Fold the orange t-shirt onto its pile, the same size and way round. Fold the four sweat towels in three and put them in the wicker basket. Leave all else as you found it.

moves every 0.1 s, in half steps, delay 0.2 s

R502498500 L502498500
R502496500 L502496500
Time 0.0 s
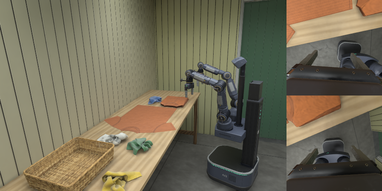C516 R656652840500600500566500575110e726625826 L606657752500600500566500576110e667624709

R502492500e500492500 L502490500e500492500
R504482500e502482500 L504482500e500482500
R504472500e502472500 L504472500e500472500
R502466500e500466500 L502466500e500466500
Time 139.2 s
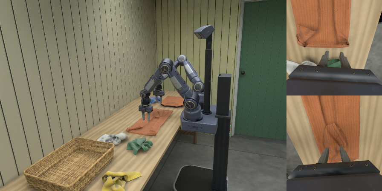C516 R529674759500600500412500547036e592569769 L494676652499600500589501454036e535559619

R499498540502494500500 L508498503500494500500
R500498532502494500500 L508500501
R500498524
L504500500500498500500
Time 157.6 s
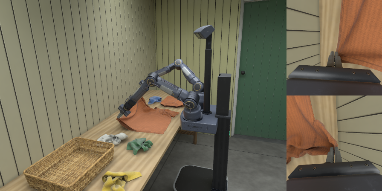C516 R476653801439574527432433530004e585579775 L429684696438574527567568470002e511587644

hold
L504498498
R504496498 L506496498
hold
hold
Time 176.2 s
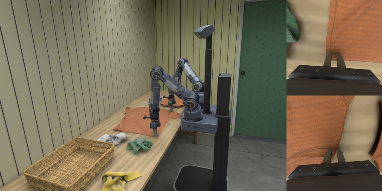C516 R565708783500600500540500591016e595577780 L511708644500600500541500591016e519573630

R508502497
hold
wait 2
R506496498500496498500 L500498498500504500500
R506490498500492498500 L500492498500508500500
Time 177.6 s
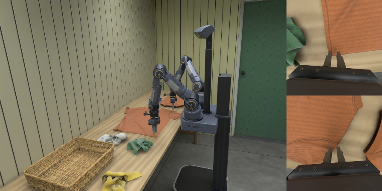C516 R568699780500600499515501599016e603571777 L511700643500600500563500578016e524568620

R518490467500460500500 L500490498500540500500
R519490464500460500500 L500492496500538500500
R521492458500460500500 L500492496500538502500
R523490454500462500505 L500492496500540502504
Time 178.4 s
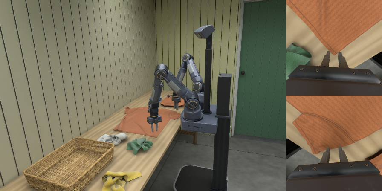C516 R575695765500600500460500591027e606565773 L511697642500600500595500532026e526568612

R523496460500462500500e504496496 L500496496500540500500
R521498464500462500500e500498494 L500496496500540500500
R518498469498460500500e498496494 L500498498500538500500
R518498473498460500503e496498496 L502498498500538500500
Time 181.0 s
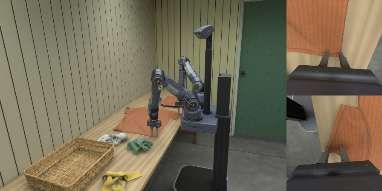C516 R584704749501600500409501540034e597573776 L510705641500600500592500460033e519576609

R502504498 L502504498
R502504498
R502504500 L502504500
R502504500 L500504500
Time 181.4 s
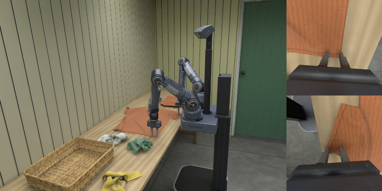C516 R584705749501600499409501541034e597574777 L510706641500600500592500460033e518576610

L502504500
R500504500 L502504500
R502504500 L502504500500500500497
R502504500
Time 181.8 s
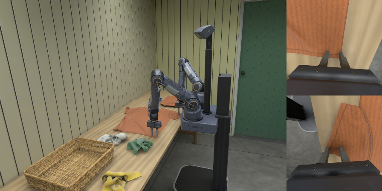C516 R584706749501600500409501540034e596575778 L510707641500600500592500460033e518577610

R502504498500500500492 L502504500500500500492
R498504500 L500504500
R496504502500500500490 L498502502500500500495
R494504502 L496504502
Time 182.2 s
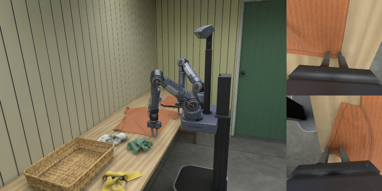C516 R584707749501600500409501540034e596577779 L510708641500600500592500460025e517578611

R496504500500500500490 L496502502500500500494
R496504500 L494502502
R494504502500500502492 L494504502500500500493
R490502505500500502492 L492504503502500500493
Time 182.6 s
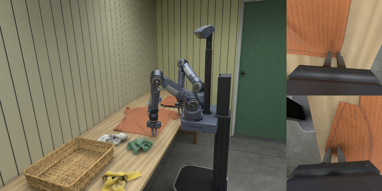C516 R583708750501600500409501540016e595577779 L509708642500600500592500460015e517578611

R490502505 L492502503
R492504505500500500495 L492502503500500500495
R496502502
L500504500
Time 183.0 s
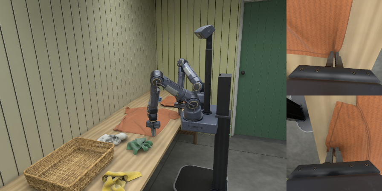C516 R582708750500600499409501540007e594577779 L508708643500600500592500460006e517578610

hold
hold
R500504500 L500502498
hold
R500502500
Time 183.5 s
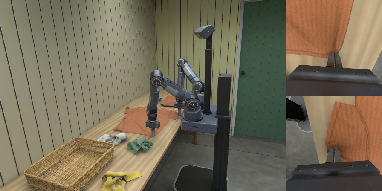C516 R581708751501600499409501540003e594577779 L507708643500600500592500460002e517579610

L502502500
hold
hold
R498494502 L500498500500500498500
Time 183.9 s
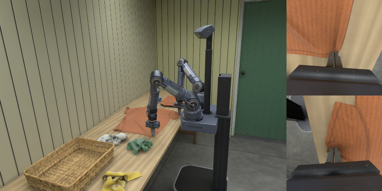C516 R581708751501600499409501541003e594577779 L507708643500600500592500460002e517579610

R492484505500500498500 L498494500500500496500
R486470507500500496500 L496490500498500494500
R480458507500500496500 L494484500498500494500
R475446510498500496500 L490476505497500492500
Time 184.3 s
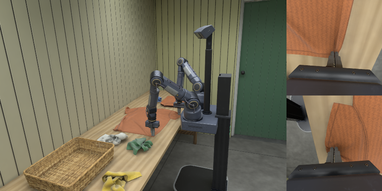C516 R580706751502600499409502541002e594575777 L507707643502600500592498460002e517579609

R469438514498500494500 L488472505495500490500
R463436517495500492500 L486472507495500488500
R459438517495500492500 L484474507495500488500
R453442518495500492500 L482476507495500488500
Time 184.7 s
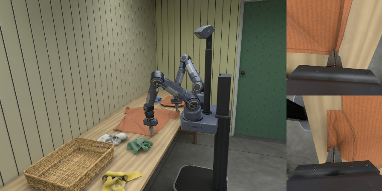C516 R574694754505600498409505540002e601566771 L504702644508600497591491460002e518578607

R449444520497500492500 L483476509495500488500
R445452522497500492500 L481478509495500488500
R440458527495500492500 L477480512495500488500
R434464529495500492500 L475484512495500488500
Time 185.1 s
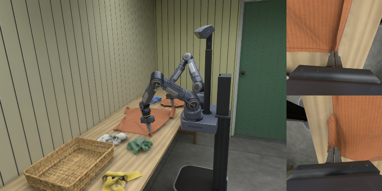C516 R564682758511599496409512540002e606564770 L500697646516598493590482460002e517579606

R432472529498500494500 L475488512495500488500
R430480529498500494500 L473490510493500488500
R434490529498500494500 L475494510493500488500
R432498529497500492500 L475498512495500488500
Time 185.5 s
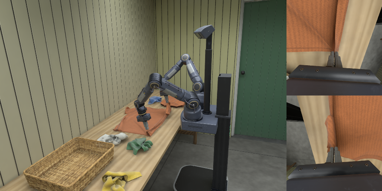C516 R550676764516598493410517540002e602567772 L495694648525596490588473461002e514583608

R432506531497500492500 L475500512495500488500
R432514531498500494500 L475504512495502488500
R434520529498500494500 L475506510495500490500
R438528527498500494500 L477510510495500490500
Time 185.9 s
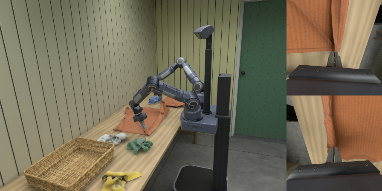C516 R535676771521597490411524539002e590575775 L489694651533593486585464462002e510588613

R442536524498500494500 L479512510495500488500
R448544524500500494500 L481516509495500488500
R453548521499500492500 L482518507495500488500
R455554519497500492500 L484520505495500490500
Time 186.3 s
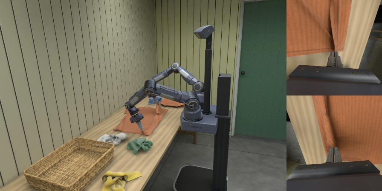C516 R522682776526596488412529539002e577588776 L484696653541590483582456463002e505596618

R459556517498500494500 L486520505495500490500
R465554517498500496500 L488520507495500490500
R473548514500500496500 L490520505495500490500
R481540509500500496500 L492516503495500492500
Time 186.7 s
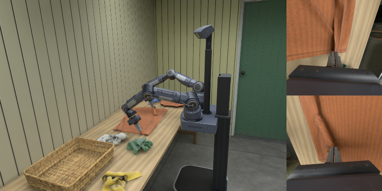C516 R512694780531594486414534538002e566604774 L480701655547586480578448465002e502605623

R486534505 L496512502
R490524505498500498500 L498508502498500496500
R494516502 L500504502
R498508500 L500502500
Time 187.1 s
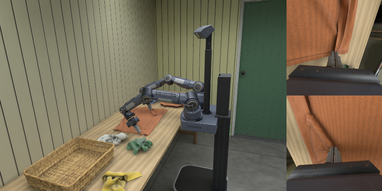C516 R508702783534593486415537538002e559616771 L479704655551583477576444466002e500612628

hold
hold
hold
hold
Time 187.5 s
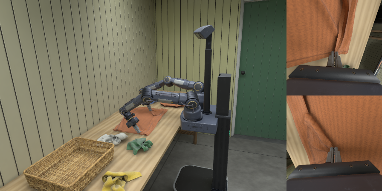C516 R507704783534593485415537537002e558620770 L478705656552582477575443467002e500614629

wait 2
L500498500
R502498500 L490498505
R500498500502500502500 L481498509
R496498502502500504500 L475498512
R496496502502500506500 L471498512
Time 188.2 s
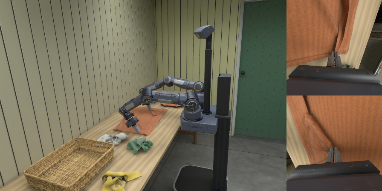C516 R507704783534593485415537538002e558620770 L477705656552582477575443467002e500614629

R496496502502500506500 L471498514
R498496500502500506500 L471498514
R498496500 L475498512
R498496502502500506540 L479498508500500500528
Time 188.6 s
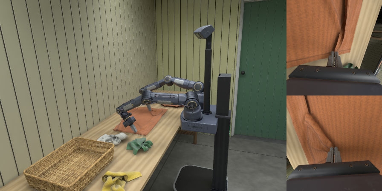C516 R506703784531594487414533538002e558619770 L470705659552582477575443467002e499620635

R500494500507498516540 L488492505
R502490500510500523540e534446528 L496486502
R504490498507500518540e528464522 L500486500
R504496498503500510540 L502492500
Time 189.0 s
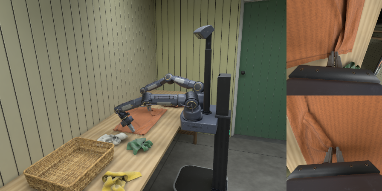C516 R505703784523597491411525539019e560614772 L466704661553582477575443467002e500626640

R502500496505500512540
R506500494509500519540 L500496500500500502500
R507496491510500523535 L500496500502500504500
R507496489510500525500 L500496500
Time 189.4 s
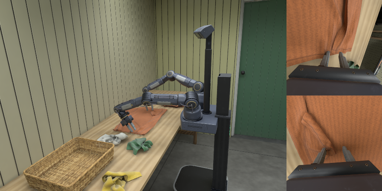C516 R505702783513599495409514540062e566607776 L466703661553582477575443467030e500625640

R507498489512500525500 L502496500502500502500
R507500491510500523500 L500496500500500504500
R504502494507500518500 L498492500500500506500
R500504498505500510500 L494486502502500506500
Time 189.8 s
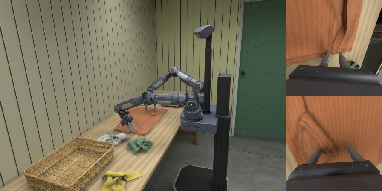C516 R507702781495600503408495540090e572597777 L465702661551583478576445466030e500623639

R494506500503500508500 L488478505505500508500
R488506503503500508500 L484472507505500512500
R477504510 L482468507505500514500
R461500515 L482468507507500514500
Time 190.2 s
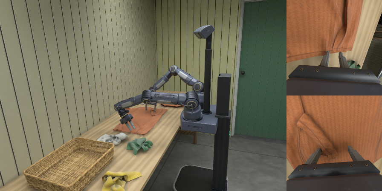C516 R506703781487599506409486540090e574594777 L463699662547586480579449465030e500620638

R449498520500500502500 L482468507507500514500
R443498522 L483466509507500514500
R446498524502500504500 L483460511507498516500
R447498522 L481454513507494518500
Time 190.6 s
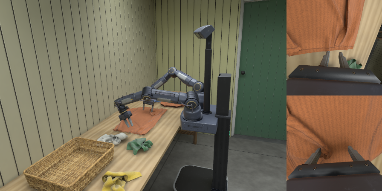C516 R497704785485599507410484540090e570599777 L459693664538591484583459463030e500613636

R447498522 L481450515507492520500
R449498522500500502500 L483446517507492520500e511462483
R463498517 L487448519507492520500
R475494512502502502492 L491450517507490520500
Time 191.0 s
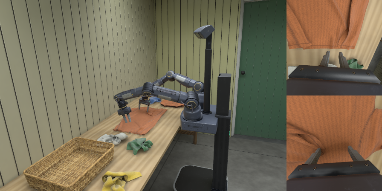C516 R486704790484598507410483539090e564607775 L455683667526596490589472465030e502604633

R488480505502508502500 L497456514505490518500
R498464504502512502484 L501462514505490516500
R504442502500514502500 L503468512505490514500
R506430502500516500492 L503472510505490512500
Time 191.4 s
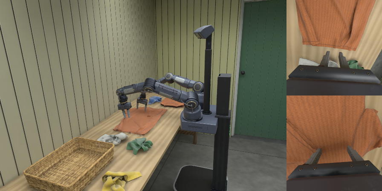C516 R481701792484598508411482542079e561612772 L453674671514599495594485470030e505595629

R506426500498522500500 L500472506503488510500
R510436499498526498494 L500474502501486508500
R516440497498530496500 L500476500500484506500
R520440495496534496493 L502478500500482504500
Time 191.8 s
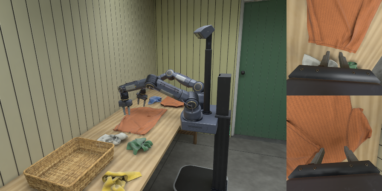C516 R481688792484598510418482554060e563604771 L453668673506600499597494478030e509588627

R525440492496534496500 L502478500500482502500
R529440490496536496493 L502476500500480502500
R535442487496536496500 L502478500500480504500
R539442485496536496495 L502480498500482504500
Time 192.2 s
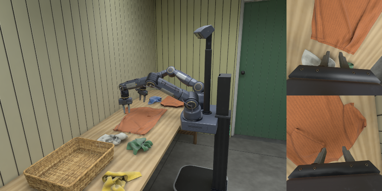C516 R486676791490599511433485572047e565596769 L453664673504600499599496490030e511585626

R539448485496532496500 L504484500500484502500
R535456485496526496497 L502486500500486502500
R531464488496522496500e518478501 L502488500500488502500
R525470490498518498500 L502490498500490502500
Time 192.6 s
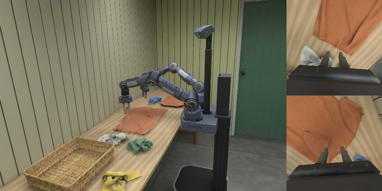C516 R493665789494599510452489587038e570586767 L453660673502600500600498503030e512582626

R520476495498512498500 L504494498500492502500
R516482495498508498500 L504496500
L502496500500498500500
R504498498500502500500
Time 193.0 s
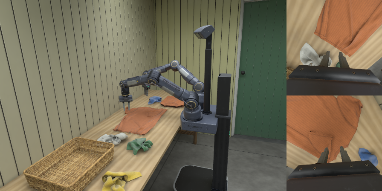C516 R497659787497600508462491592038e574581767 L453659673500600500600500510030e513580626

hold
hold
B501500500
B507500500
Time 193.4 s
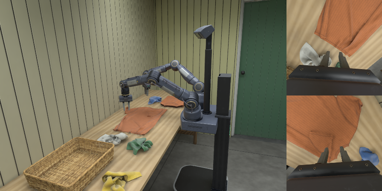C516 R498659787497600508464492593038e574580767 L453658673500600500599500510030e513580626

B519500500
B533500500
B545501500
B553501500
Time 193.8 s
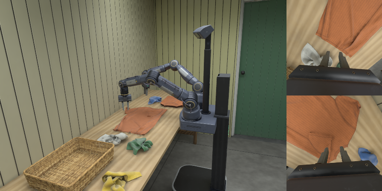C516 R494658788497600508464491593038e571580768 L449658674500600500599500510030e510580628

B557501500
B556500500
L506496498 B552500500
B546501501
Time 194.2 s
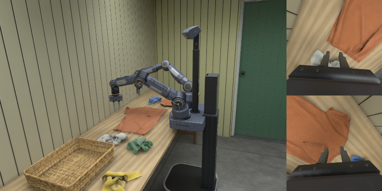C516 R473659797497600508464492593038e552580777 L428659683501600500599499510030e491581636

B536501501
B522500500
B508500500
hold
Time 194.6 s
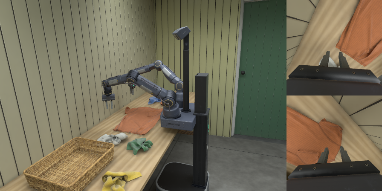C516 R456659804498600508463492593038e535580784 L412659690501600500599499510030e474580643

hold
hold
hold
hold
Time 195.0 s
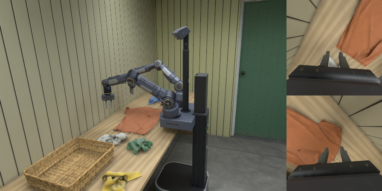C516 R457658804497600508464491593038e533580785 L412658690500600500599500510030e472580644

hold
R498508500500492500500 L506508496500504500500
R490522505500484500500 L510522493500510500500
R484536507500474500500 L513536489500518500500
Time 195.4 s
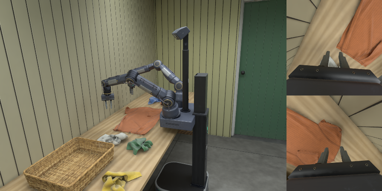C516 R456659804497600508463491593038e533580785 L411658690500600500599500510030e472580644

R479544510500468500500 L517544487500522500503
R479548510500464500500 L519548485500524500500
R477550510498462500500 L521550484500526502500
R477548510500462500500 L521550484500526502500
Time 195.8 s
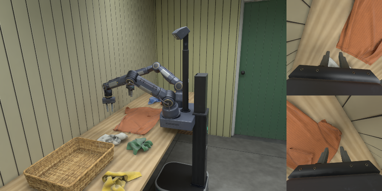C516 R452667806496600507446492584038e530585786 L414666688501600500600499497031e471581642

R477548508500464500500 L519548485500524500500
R479548508500464500500 L519550485500524500500
R479550510498464500500 L519550485500524500500
R479550510500464502500 L519548485500524500500
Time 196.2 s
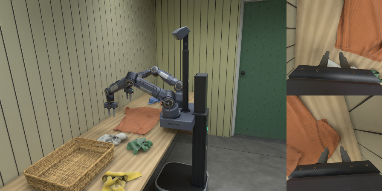C516 R447677808495600505426493566038e524595788 L417677685500600500598500479033e471583639

R479546510500464502500 L517546485500524500500
R482534507500472500500 L513536489500518500500
R490522505500482500500 L511524491500512500500
R496510500
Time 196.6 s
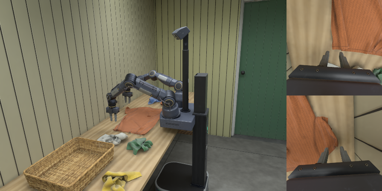C516 R442687810494600503411493545038e520606789 L421687682500600500593500463033e469586636

hold
hold
hold
R504524500498500496500 L514524501
R508550497498500494500 L526550502
